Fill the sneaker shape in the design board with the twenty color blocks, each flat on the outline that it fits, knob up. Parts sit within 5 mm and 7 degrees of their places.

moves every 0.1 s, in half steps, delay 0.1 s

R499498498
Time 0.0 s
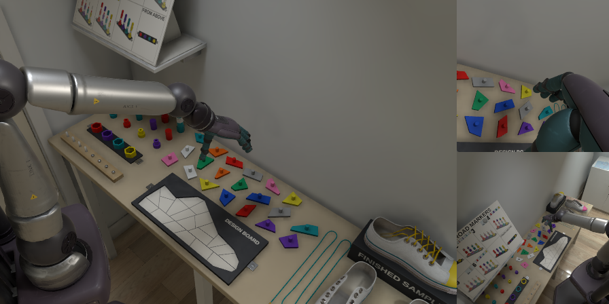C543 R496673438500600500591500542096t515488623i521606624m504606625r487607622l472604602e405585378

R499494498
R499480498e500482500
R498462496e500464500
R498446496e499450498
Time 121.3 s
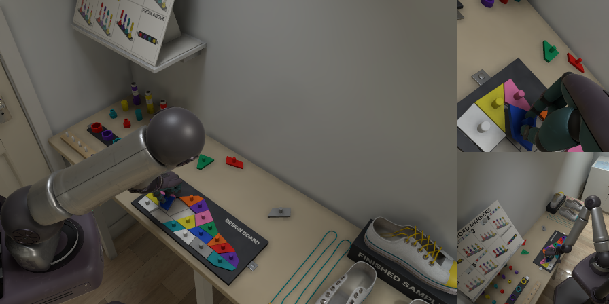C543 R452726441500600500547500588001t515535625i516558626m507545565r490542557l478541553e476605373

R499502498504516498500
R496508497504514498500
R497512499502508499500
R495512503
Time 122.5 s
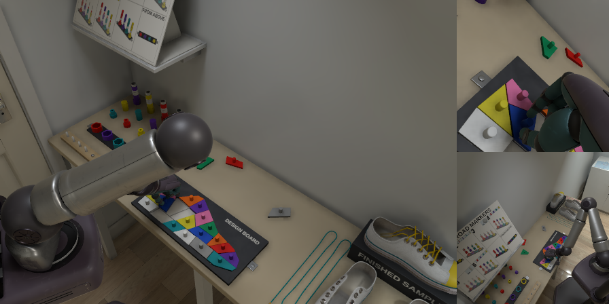C543 R451728442501600502553498585009t514530625i515563626m507544565r490542558l478541553e479609376

R523424536m500498504r500500502l500500503
R542440568500502500500m499500502r500500502
R555466595m499500502l501500502
R568486616501504502500r500500502e480492571
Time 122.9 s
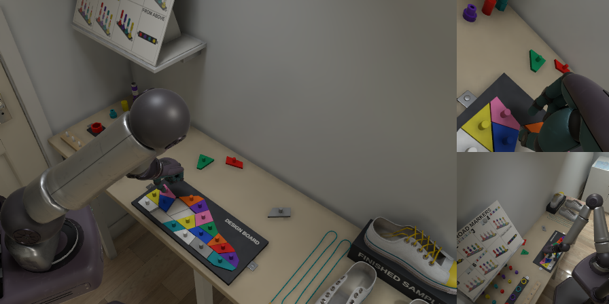C543 R455716448501600502554498584010t515528625i515565626m507542571r490541562l478540557e469595376

R574494622500504500500m500500502r500500502e486506579
R575498625500504500500m500501502r500500502l500499501e486514586
R573504625498504501500e484522591
R565520610500504500500
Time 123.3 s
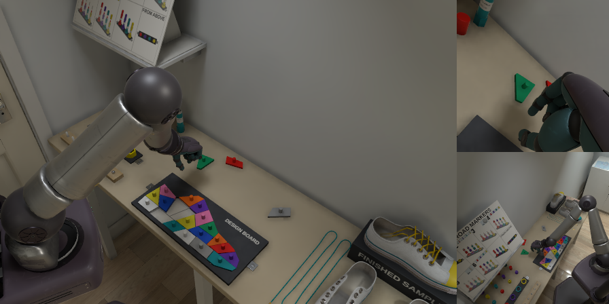C543 R468715469500600501555499583010t515529625i515566626m506542572r490541565l478540559e466595390

R555536591500504500500m500501501r500499501
R537546560
R522542534
R508526512
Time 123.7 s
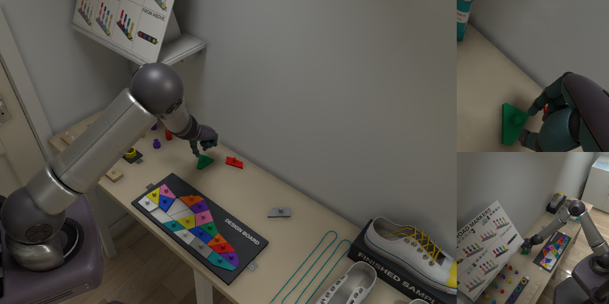C543 R478721487500600500557500582011t515529625i515566626m506543574r490540566l478539559e465602404

hold
hold
hold
R498508496
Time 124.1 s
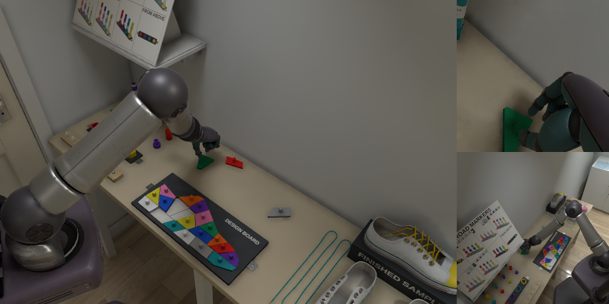C543 R479724489500600500557500582011t515529625i515566626m506543574r490540566l478539559e467606406

R498518496
R498526496
R501528497t500506500i501492500
R499524498
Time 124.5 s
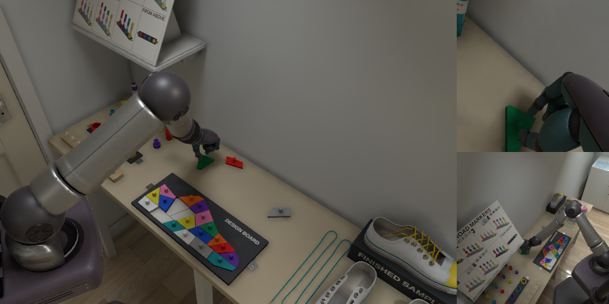C543 R479727489500600500557500582011t515529625i515566626m506543574r490540566l478539559e468608406

R499516498t500506500i501492500
Rt500505500i501492500
R498502496t500502499i501496499
Rt500506498i501492497m500500499r500500499l501500499
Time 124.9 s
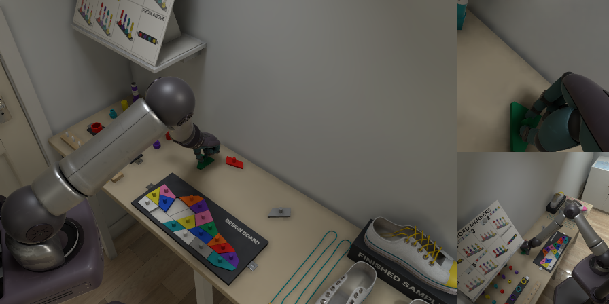C543 R479730489500600500557500582002t515534625i516558627m506543574r490540566l478539559e470612407

R498496496t501508497i502491496m500500497r500500497l501501497
R498480496t501510497
R498458492500502500500t501509498m500500497r500500497e483466493
R492442475500504500500m500500497r500500497l500500498e477448478
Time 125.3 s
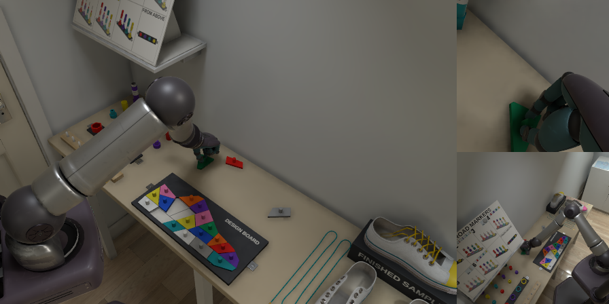C543 R479730489500600500557500582001t515534624i517557626m506543572r490540564l479540557e469611407

R483438453500508500500m500500497l500500498e478440462
R470456419500512500500m500500497r500500497l500501498e489448447
R462476391498518501500e501460436
R455494373498522501500m500500497r500501498l500501498
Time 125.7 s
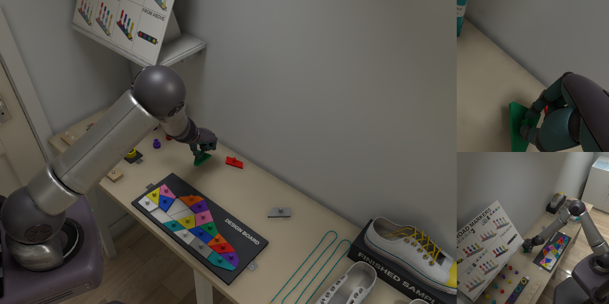C543 R476720482500600500561500579001t515535625i517557626m506544568r490540561l478540554e466601400

R453498364500522500500
R449500362500522500500
R450500364500522500500m500501499r500501499e505484435
R454512375498520501500e514502448
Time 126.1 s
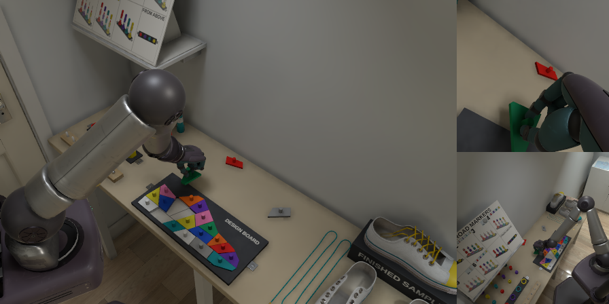C543 R468719458500600500571500570001t515535625i517557626m506544565r490541559l478541553e467596388

R462524396500518500500
R474532428500512500500
R484532459
R491522482498502501500
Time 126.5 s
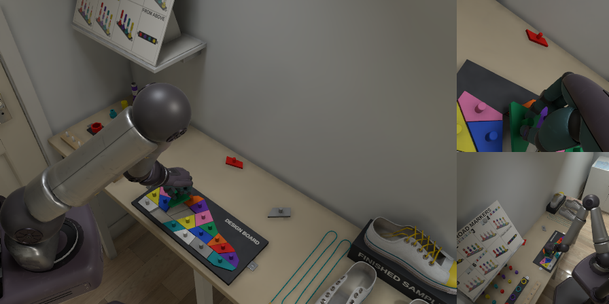C543 R462722440500600500578500562001t515535625i517557626m506545565r490541558l478541553e471598380

R496510493
hold
Rt502509498r500501499
hold
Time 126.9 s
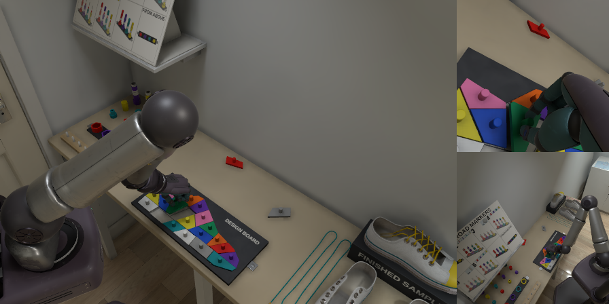C543 R460726437500600500579500561001t515535625i517557626m506545565r490541558l478541553e473601380

R499498498500502500500
R499500498500506500500
R499504498500512500500
R499508498
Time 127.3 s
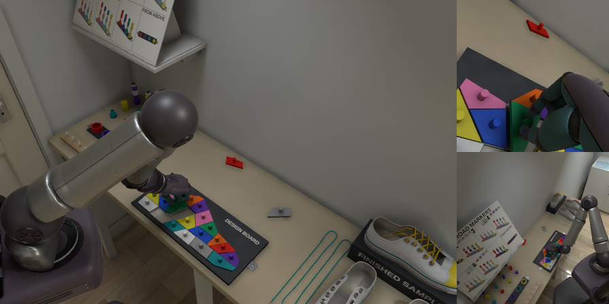C543 R460726437500600500580501560001t516535625i517557626m506545565r490542557l478541552e473601381

R500512500500506500500
R499512503
R498510505t501507498i500494498
R498506505t500502499i500498499
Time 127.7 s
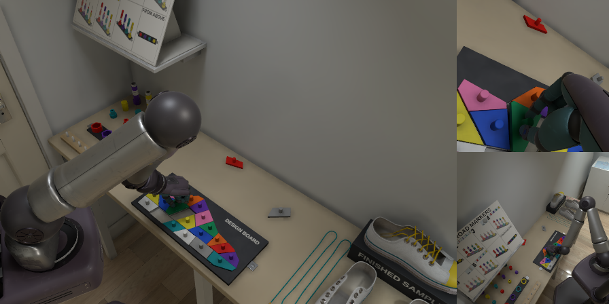C543 R460728437499600500583501556001t516535625i517557626m506545565r490542557l478541552e474604383

R499504503t500499500i500501500
Rt500497500i500503500
R499498498t500495500i500505500
R499480498t500494500i499507500m500499503r500499504l501498502
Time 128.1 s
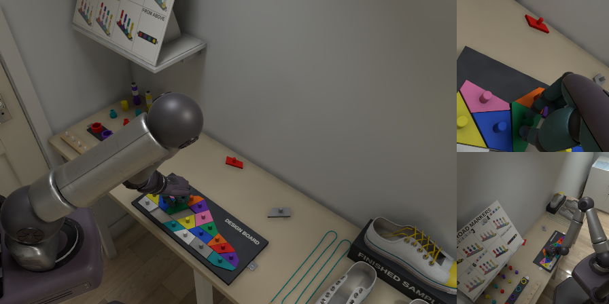C543 R460729438499600499583501556004t516533625i516559626m506545565r490542557l478541552e475605384

R502458499t500496500i499505500m500499505l500499504
R513434512t500499500i499502500m500500504e452430473
R528424528500498500500m500501504r500500502l500500503
R551438555m500501503r500500502
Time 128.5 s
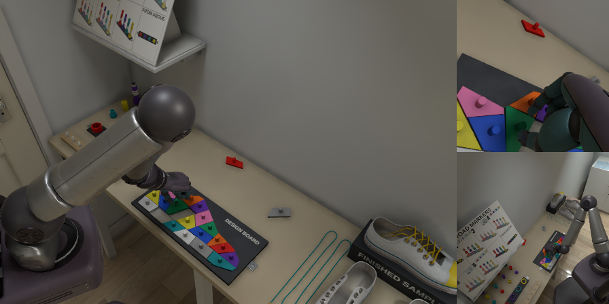C543 R461723439500600500583501556011t515528625i515565626m506544569r490541561l478540556e471598382

R571464578t500501499m500500502r500500502l500500502
R588486597m500500502r500500502l500500502e502510535
R595496606r500500502e516528544
R598498607502500499500m500500502l501500501e518536549
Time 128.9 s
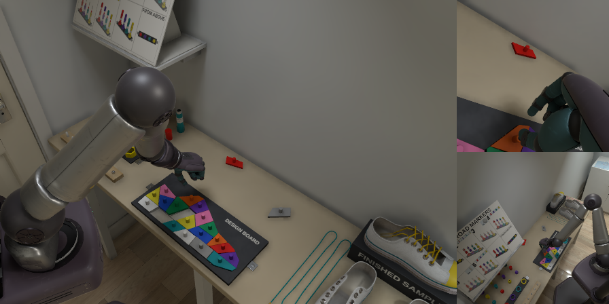C543 R473715451499600499582501557010t516529624i515565626m507544572r490541563l478540558e465592383

R598498607r500499501e518542553
R597498606r500499501l501499501e519548555
R596504604r500499501e524558555
R585522591e527570553
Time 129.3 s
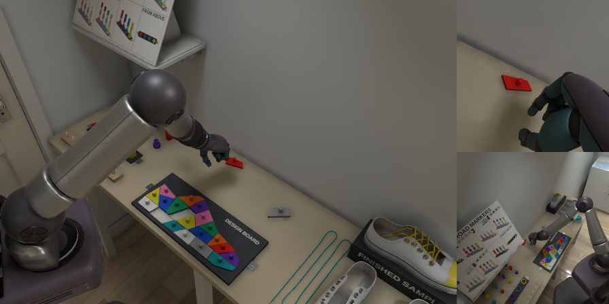C543 R491715471499600500582501557010t516529624i515565626m507544574r490540565l479539559e468599392

R572540575
R547548548
R527542527501500497500
R509526509
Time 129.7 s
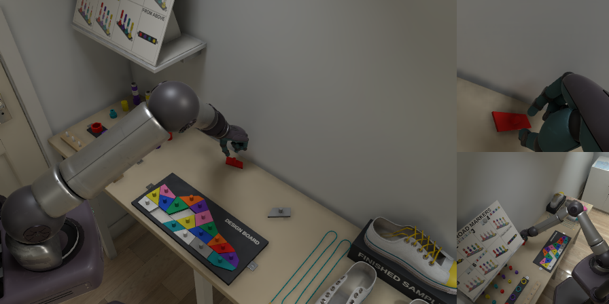C543 R504721486499600500582501557010t516529624i515565626m507544574r490540566l479539560e473611401

hold
hold
hold
R498508496
